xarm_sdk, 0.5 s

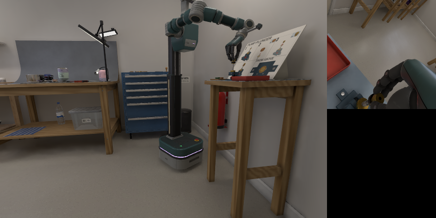R 587 -88 993, 0 1 -100, -19 -98 -1, 11, tips 17 34 125, 23 59 125, 7 61 125, -10 42 56, -22 42 51. Base. Camera 1120 -1023 884, -79 57 -20, 59 81 -2
arm.set_servo_cartesian([587.3, -88.1, 992.6, -179.4, 0.3, -11.2])
arm.set_gripper_position(98)
arm.move_thumb(16.8, 34.1, 124.6)
arm.move_index(23.3, 59.2, 125.2)
arm.move_middle(6.7, 61.2, 125.3)
arm.move_ring(-10.4, 42.3, 56.3)
arm.move_little(-21.9, 41.6, 51.0)
base.move(0.0, 0.0, 0.0)

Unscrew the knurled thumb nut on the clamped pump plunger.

arm.set_servo_cartesian([585.5, -88.3, 992.2, -179.9, -0.4, 52.3])
arm.set_gripper_position(0)
arm.move_thumb(14.1, 52.1, 118.6)
arm.move_index(22.5, 53.3, 122.6)
arm.move_middle(6.0, 52.8, 121.8)
arm.move_ring(-10.4, 43.3, 55.3)
arm.move_little(-21.3, 40.8, 51.4)
